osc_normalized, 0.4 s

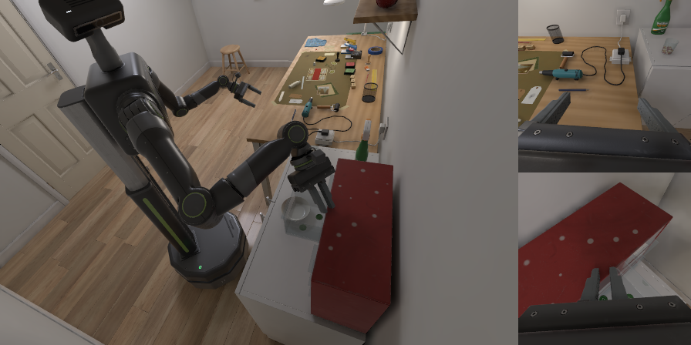R 453 -663 1117, 8 -65 -76, -99 -13 0, 16. L 621 250 950, 67 -53 -52, -67 -73 -11, 110. Camera 212 -964 1665, 18 67 -72, 90 -41 -15

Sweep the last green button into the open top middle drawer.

[-0.002, 0.011, 0.042, -0.016, -0.007, 0.021, 0.27, 0.000, 0.000, 0.000, 0.000, 0.000, 0.000, -1.00]
